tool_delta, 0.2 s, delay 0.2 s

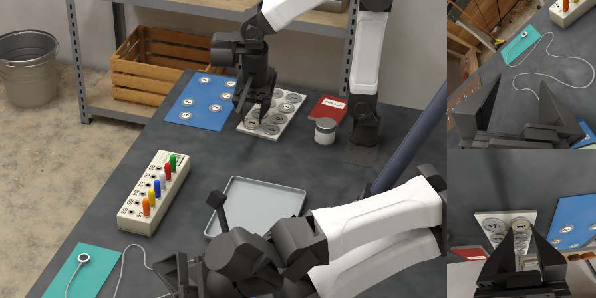R 74 970 1401, 5 94 33, -98 -2 21, 35. L -70 887 851, -75 59 30, 65 61 45, 75. Camera 1816, 1 60 80, 100 -1 0

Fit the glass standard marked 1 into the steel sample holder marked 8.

R492500471501500500510
